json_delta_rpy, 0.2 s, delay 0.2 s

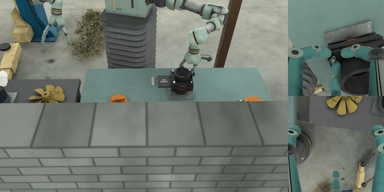R 431 -322 1073, 32 -9 -94, -9 -99 7, 142, tips 0 -82 147, 71 41 147, -71 41 147. L 389 479 963, 0 0 -100, 86 51 0, 23, tips 0 19 133, 17 -9 133, -17 -10 132. Base. Camera 1559 534 1979, -66 -19 -73, -27 96 -1

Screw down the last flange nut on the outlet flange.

{"right": {"position": {"x": -1.2, "y": 0.6, "z": 0.7}}, "left": {"position": {"x": 5.9, "y": -19.8, "z": 0.3}, "grip": 0.15, "middle": {"middle_x": 1.9, "middle_y": -0.5, "middle_z": -0.2}}}
